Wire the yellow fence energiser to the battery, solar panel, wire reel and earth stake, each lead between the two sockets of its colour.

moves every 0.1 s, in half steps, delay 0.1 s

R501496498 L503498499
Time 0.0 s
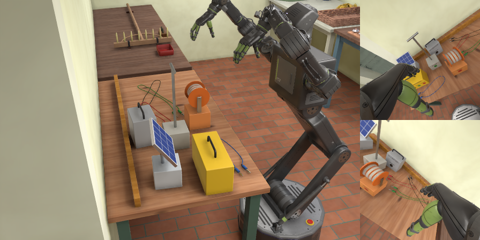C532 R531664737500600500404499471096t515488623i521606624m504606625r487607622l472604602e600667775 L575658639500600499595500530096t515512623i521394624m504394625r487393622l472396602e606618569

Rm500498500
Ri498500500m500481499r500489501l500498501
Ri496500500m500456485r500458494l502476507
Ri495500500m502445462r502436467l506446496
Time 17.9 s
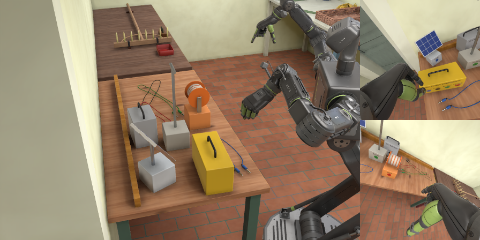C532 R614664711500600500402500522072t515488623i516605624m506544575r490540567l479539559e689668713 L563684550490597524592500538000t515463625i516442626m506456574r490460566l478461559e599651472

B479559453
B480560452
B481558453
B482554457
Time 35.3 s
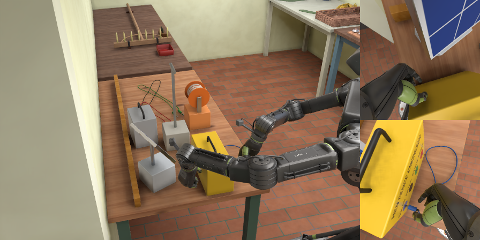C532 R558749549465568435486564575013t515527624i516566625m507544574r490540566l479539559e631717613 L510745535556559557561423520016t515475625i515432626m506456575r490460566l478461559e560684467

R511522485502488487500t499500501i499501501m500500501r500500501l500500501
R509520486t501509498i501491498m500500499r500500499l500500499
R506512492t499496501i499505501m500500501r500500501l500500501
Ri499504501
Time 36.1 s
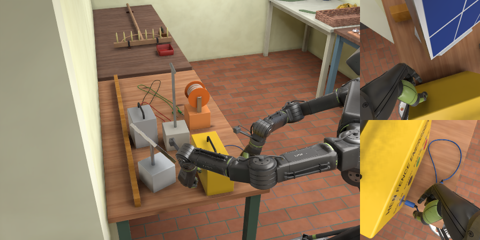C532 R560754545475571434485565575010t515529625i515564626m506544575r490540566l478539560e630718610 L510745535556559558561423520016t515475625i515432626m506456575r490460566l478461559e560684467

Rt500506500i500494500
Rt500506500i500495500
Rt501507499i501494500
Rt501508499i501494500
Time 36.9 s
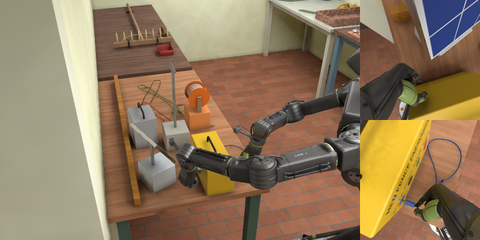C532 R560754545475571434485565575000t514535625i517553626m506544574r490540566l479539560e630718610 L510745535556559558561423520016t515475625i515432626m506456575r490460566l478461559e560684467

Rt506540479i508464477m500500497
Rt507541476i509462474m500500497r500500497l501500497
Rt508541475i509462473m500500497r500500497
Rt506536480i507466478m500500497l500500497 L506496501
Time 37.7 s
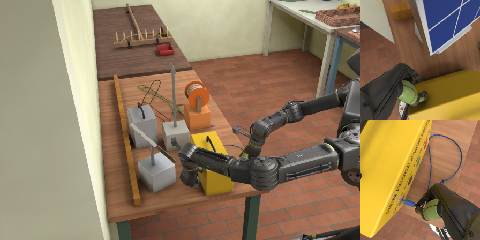C532 R560754545475571434485565575000t513540624i517551625m506544566r491540559l479539553e629718610 L512744535556560558561423520014t517472624i515432626m506456575r490460566l478461559e561684465

R481496498t506532484i506469482m500500497r499501498 L514500504t497504501
R479496499t507535481i507466479m500501498r499501498l500501499 L515502505t496507501
R479494499t508538478i508463475 L515502505t494510502
R479494499t509540476i509462473r500501499l500501499 L517504506t493512502
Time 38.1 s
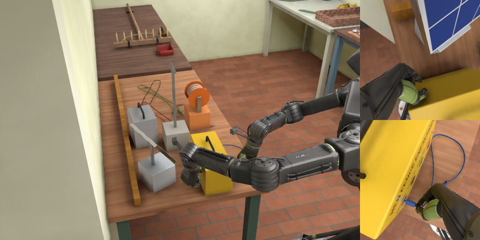C532 R557755544476571434485565575000t513541623i517549625m506544563r490541557l478540552e628717608 L512744535555559558561423520008t520467623i515432626m506456575r490460566l478461559e561683464

R480494500r500502499l500501499 L521504508t491514502
R483494499 Lt490516502
Lt488519503
R489492499 L521506508t486522503
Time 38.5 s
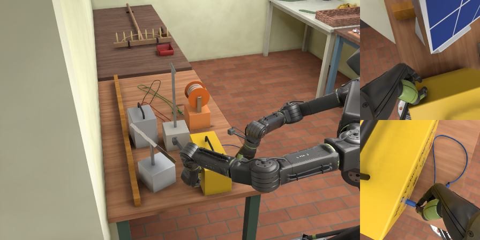C532 R554755544476571434486564575000t512541623i517549625m506545563r490543556l478542551e627716606 L512743535555559559561424520005t521464622i515432626m506456575r490460566l478461559e561683463

Lt485525503
Lt483527503
Lt482529502
L528506511t482531502
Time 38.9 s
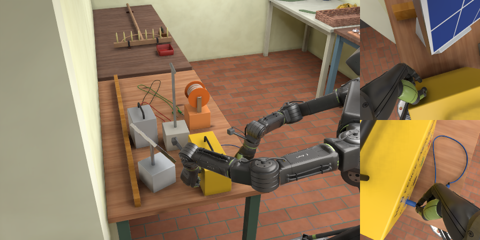C532 R554755544476571434486564575000t512541623i517550625m506545563r490543556l478542550e627716606 L512743535555559559561423521006t519465622i515432626m506456575r490460566l478461559e561683463

R486492498 L538506514t482533501
R480492495 L546506515t483535501
Rt510538477 L543508516t483538500
Rt513533480 Lt483540500
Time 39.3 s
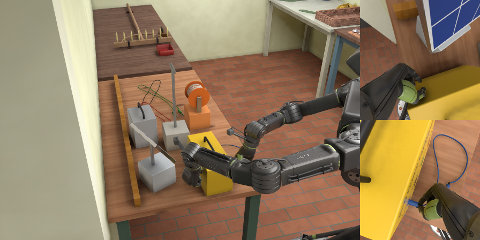C532 R554755544477572434486564575000t506548620i517550625m506545563r490543556l478542550e626716606 L514743535554560560561424521004t517463622i515432626m506456575r490460566l478461559e562683461

L536514517t482542500
Lt482542500
R482488496 Lt483542500
R486488496t514529483i508465476l500500501 L525514516
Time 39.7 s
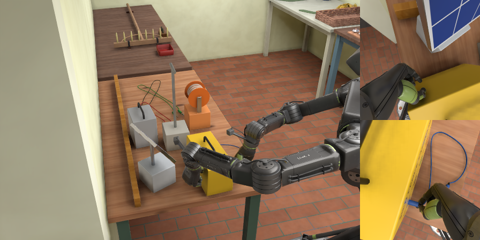C532 R554755545476572435487564575000t506549620i517549624m506545563r490543556l478542550e626716606 L514742535554559560561424521006t516465622i515432626m506456575r490460566l478461559e562683460

R499492497t512517492i505477487m500499503r500500503 L501514512t483542499
R505494498t509493502i500501498m500499507r500497505l501498505 L485512508
R504494497t506476504i498520501r500499506l501498508 L489504508t489537498
Rt507473504i497523501m500500505r500499504 L499496506t494527498
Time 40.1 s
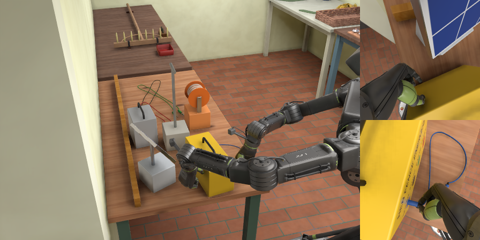C532 R555755545475571434486565575000t508546620i517550623m506544567r490541559l478540554e628717607 L509745535556560558561423520025t504484624i515432626m506456575r490460566l478461559e561684465

R501496498t507478503i498521501r500500502l500499504 L506496505t499516499
R505494503t503493501i499507500m500500502r500500502 L504496502t505502500
R506486512501500503500i500499501m500500502r500500502 Lt508494501
R508478517499504506500t499503500m500500502r500500502e502492519 Lt510489501
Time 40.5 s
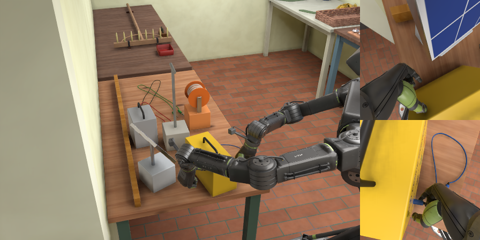C532 R555754545474571434485564575020t515523624i515571625m507544571r490541564l478539559e628716608 L509744535556559558561423520040t506499624i515432626m506456575r490460566l478461559e560684467

R510478516497512512500m500500502r500500502 Lt509480501
R512482512497514516500t500501500m500500502 Lt506481501
R512488508498512514500r500499501 Lt504485500
R509492504498510510500r500499501
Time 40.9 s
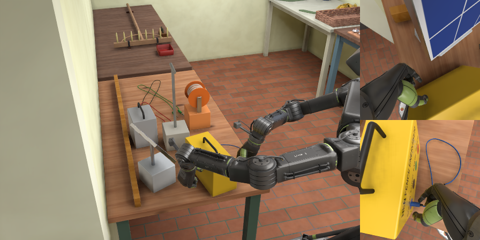C532 R556750548463567436485564575017t515525624i515570626m507543573r490541565l478539559e630717612 L509745535556559557561423520021t514480625i515432626m506456575r490460566l478461559e560685467

hold
hold
R502482505499500502500 L489484499t500499500
R504464511 L479468503501500503500t500495500i500506500
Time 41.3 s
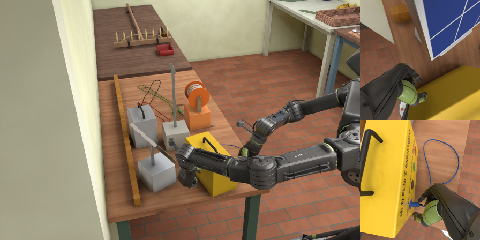C532 R556749549459565436486564575017t515525624i515569626m507544574r490540566l478539559e631718613 L509744535556559557561423520016t515475625i515432626m506456575r490460566l478461559e560685467

R509446518 L491440520500500509500
R513432524 L508422535499500515500t500495500i500506500e501456489
R515426525 L514430544502504523500t500495500i500505500
R516428523e491464520 L511452552507512528500t500496500
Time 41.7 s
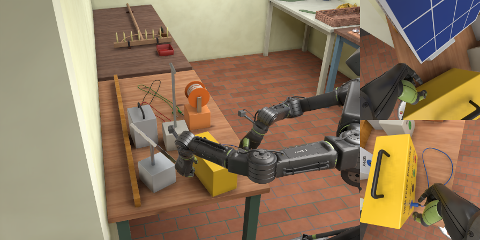C532 R558737553458565436485564575017t515525624i515569626m507544574r490540566l478539559e631715616 L507732540551564558567429519008t515470625i516438626m506456574r490460566l478461559e560679468

R511444519 L501474558511516527500t500497499i501504499
R507462514 L492490563514518527500t501489497i502512496m500500498r500500498l501500499
R504480506 L481506573517518526500t500498500i500501500m500501500r500500501l501500500
R504492502 L470514583517516524500i499497501r500500501
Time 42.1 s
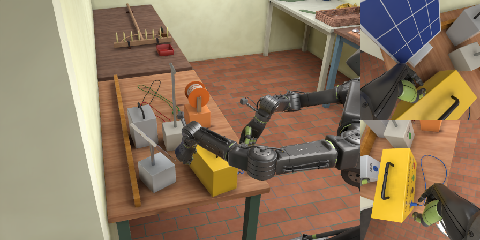C532 R559726556458565436485564575017t515525624i515569626m507544574r490540566l478539559e629709619 L506728553545569557582443504000t516462623i517447624m506456574r490460565l479461559e559677469

L466522586517512519500m500500501r500500501l500500501
L467528579517510515500
L481534555513506510500
L497534530
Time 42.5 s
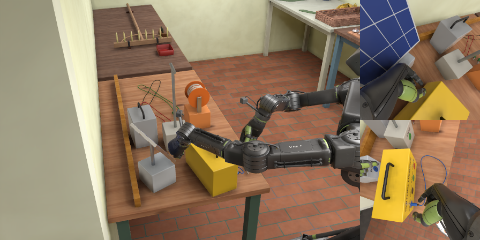C532 R559726556458565436485564575017t515525624i515569626m507544574r490540566l478539559e629709619 L498733571542567561588454489001t515465624i516441625m506456575r490460566l479461560e559684486

L502520510
hold
hold
hold
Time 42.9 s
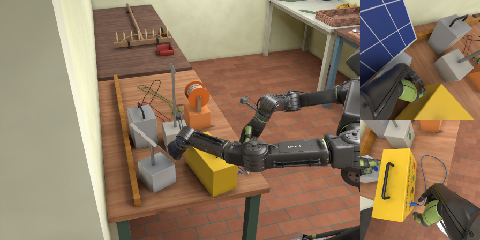C532 R559726556458565436485564575017t515525624i515569626m507544574r490540566l478539559e629709619 L497737573541567562589456489001t515465624i516441625m506456575r490460566l479461560e560687491

L515498505
L528496511
L533496514501504503500
L533496514502506501500e496494494
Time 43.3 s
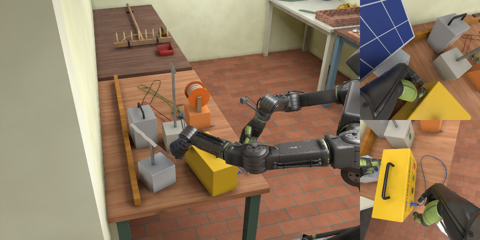C532 R559726556458565436485564575017t515525624i515569626m507544574r490540566l478539559e629709619 L500737574541567562589456489000t515462624i516441625m506456575r490460566l479461560e560687489

L536498517500506500500t499505501
L537496520498506499500t498508502
L538498518498506499500t498510503
L534498516500506500500t498512503
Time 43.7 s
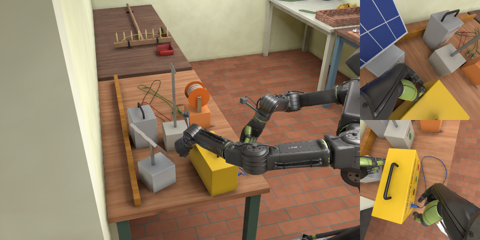C532 R559726556458565436485564575017t515525624i515569626m507544574r490540566l478539559e629709619 L506737577543567561589456485000t516458622i516441625m506456575r490460566l479461560e559686486

L523498508t498513503
Lt498512502
L508498502500502500500t498511502
Lt498510502
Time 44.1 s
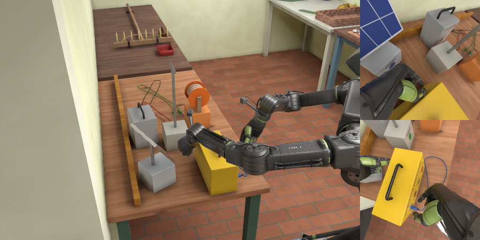C532 R559726556458565436485564575017t515525624i515569626m507544574r490540566l478539559e629709619 L509737579544567560588456484001t515465624i516441625m506456575r490460566l479461560e559686485

hold
hold
Lt499505501
hold
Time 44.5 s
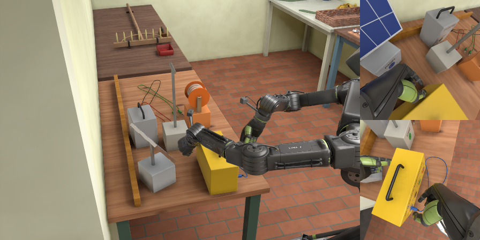C532 R559726556458565436485564575017t515525624i515569626m507544574r490540566l478539559e629709619 L509737579544567560588456483005t514469625i516441625m506456575r490460566l479461560e559686486

R507498508502496501500 L503492499t500503500
R518500522504488500500 L495476491
R530502539508482502500 L497454479497500505500t500501500
R542504555512474503500 L518438462492498512500t500496499
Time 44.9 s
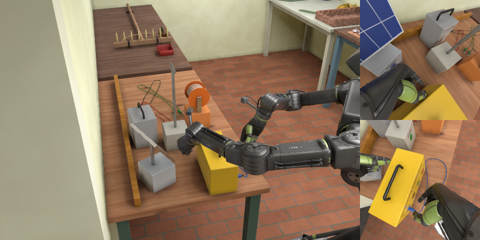C532 R562726559462566435481563576017t515525624i515569626m507544574r490540566l478539559e631709621 L508734577544567560588456483007t514471625i516441625m506456575r490460566l479461560e559685485

R550504562512468503500 L544428450490496515500t501495499
R553504565512466503500e564490566 L560424444490496517500t501495499
R553506565514466504500e568486563 L565426442487496518500
R551506566513466506500 L566428445485494517500
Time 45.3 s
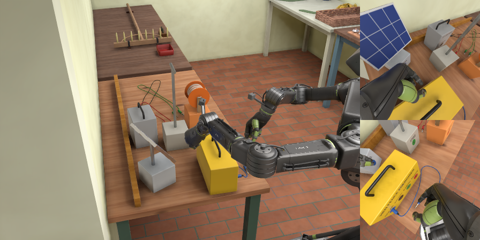C532 R572728573475571435461555574017t515525624i515569626m507544574r490540566l478539559e642708634 L517719566534576555593466488003t515466624i516441625m506456575r490460566l479461560e559674469

R551506566513466506500 L566428445485494517500e520446443
R550504568512466508500 L567428443485494517500
R551506566512466508500 L568430441483494516500
R551506564509466509500 L572436441483494516500
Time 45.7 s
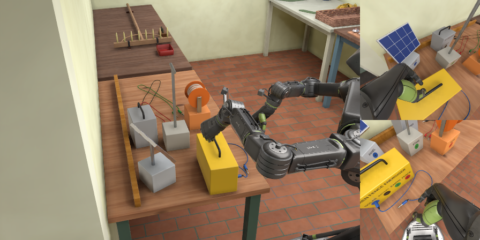C532 R583730588488577437440545566017t515525624i515569626m507544574r490540566l478539559e659705646 L531705553520585548598479497002t515466624i516441625m506456575r490460566l479461560e564663455

R551504564509466509500 L575442440482492516500
R553506565510466511500 L577446439480490515500
R553506565510466511500 L577450441480490515500e520462481
R551506564508466511500 L576454443481492513500e520462481
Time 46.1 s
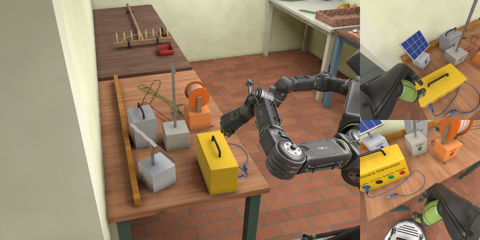C532 R595732602498581441422535552017t515525624i515569626m507544574r490540566l478539559e679701653 L546693540506592538599491505002t515466624i516441625m506456575r490460566l479461560e569657446

R551506566507466512500 L567462448482492509500e517466488
R551508564507466512500 L551472458486492507500
R551506564506466512500 L534480474489496504500
R551506564505466513500 L517490488
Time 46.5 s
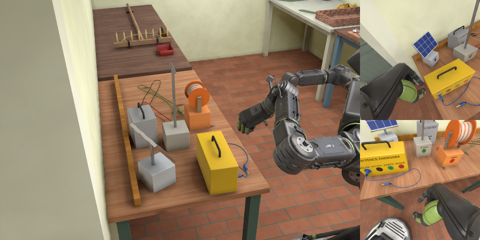C532 R606733617505584446409525531017t515525624i515569626m507544574r490540566l478539559e698694655 L559686530497596528599500512002t515466624i516441625m506456575r490460566l479461560e573650443

R551506564504466515500 L504498497497500501500
R553506565504464515500 L501500498
R553506565504464515500
R554506563502466514500
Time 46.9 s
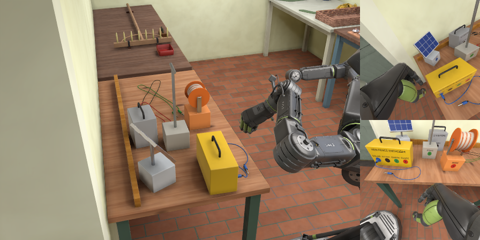C532 R618735632509586451401515507017t515525624i515569626m507544574r490540566l478539559e712687654 L560685529496597526599501512002t515466624i516441625m506456575r490460566l479461560e574648444

R552506562502466514500
R551506564502466514500
R548506558500468513500
R539504545499474511500
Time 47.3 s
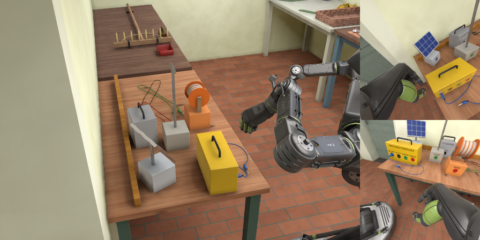C532 R629737646512588454402504483017t515525624i515569626m507544574r490540566l478539559e717683653 L560685529496597526599501512002t515466624i516441625m506456575r490460566l479461560e574648444

R527502528499482506500
R512498512
hold
hold
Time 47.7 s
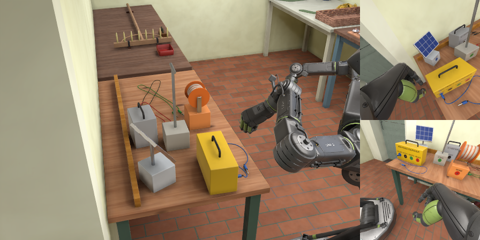C532 R634738652513588454404500472017t515525624i515569626m507544574r490540566l478539559e717683653 L560685529496597526599500512002t515466624i516441625m506456575r490460566l479461560e574648444

R502498496
hold
L502498496
L501498494
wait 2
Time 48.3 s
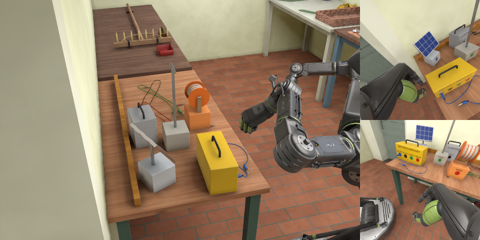C532 R634738652513588455404500472017t515525624i515569626m507544574r490540566l478539559e717683653 L560685529496597526599500512002t515466624i516441625m506456575r490460566l479461560e574649443

hold
B500502500
B499509499
B497519497
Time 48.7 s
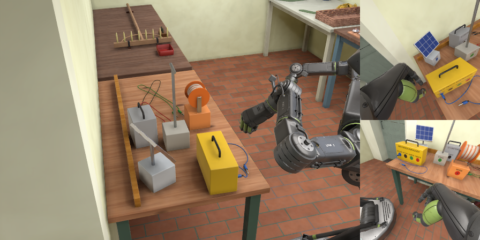C532 R634738652513588455404500473017t515525624i515569626m507544574r490540566l478539559e717683653 L559685529496597525599501512002t515466624i516441625m506456575r490460566l479461560e574649443

R498494490502498501500 L498500490 B496531494
B495542493
B494550492
B493556490
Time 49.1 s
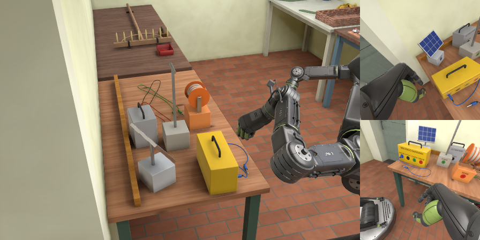C532 R630738638512588455404500473017t515525624i515569626m507544574r490540566l478539559e714683640 L554685516497597526599501511002t515466624i516441625m506456575r490460566l479461560e568649432

R502500501 B493560489
B493562489
B493562490
B493560490
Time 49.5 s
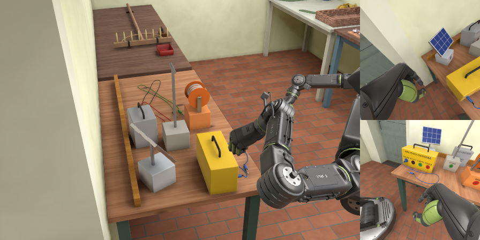C532 R624738615511588455403500477017t515525624i515569626m507544574r490540566l478539559e708683615 L544685495498597526600500507002t515466624i516441625m506456575r490460566l479461560e556649412

B494555491
B494548492
B495539493
B496529494
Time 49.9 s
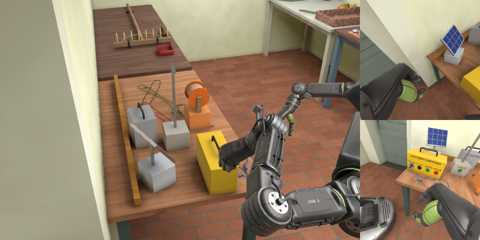C532 R618737593510589455402500479017t515525624i515569626m507544574r490540566l478539559e701684591 L534685476499596526600500505002t515466624i516441625m506456575r490460566l479461560e543649393

B498518497
B500508499
B504506499
B511513496
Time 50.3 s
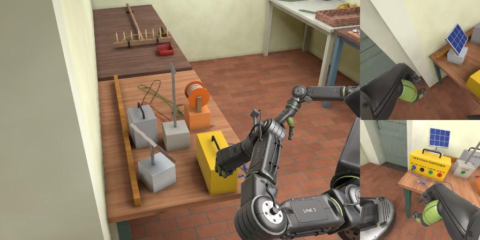C532 R616738588509588454402500480017t515525624i515569626m507544574r490540566l478539559e699684582 L532685471499597526600500504002t515466624i516441625m506456575r490460566l479461560e538648386

B520524494
B527533492
R485494490501500498500 B533541491
B537546489
